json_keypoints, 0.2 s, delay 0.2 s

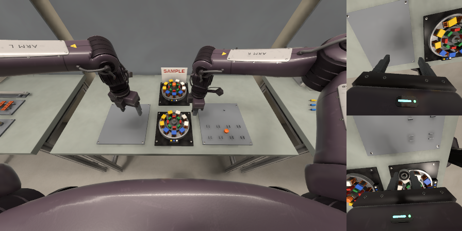R 501 -112 110, 0 0 -100, -100 2 0, 30. L 466 202 155, 1 -1 -100, -27 -96 0, 80. Base. Head 0 55. Camera 128 1 610, 56 0 -83, 0 -100 0
{"right": {"points": [501.6, -111.5, 230.1, 526.1, -112.4, 110.0, 476.0, -111.7, 110.2]}, "left": {"points": [464.9, 202.4, 275.1, 452.4, 153.7, 155.2, 479.3, 249.7, 154.9]}, "base": [0.0, 0.0, 0.000], "head": [0.000, 0.967]}

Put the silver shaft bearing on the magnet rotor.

{"right": {"points": [476.1, -27.1, 226.0, 485.4, -27.4, 106.0, 465.4, -27.1, 106.1]}, "left": {"points": [447.8, 263.0, 267.5, 436.1, 214.4, 147.6, 460.9, 310.9, 147.5]}, "head": [0.001, 0.967]}
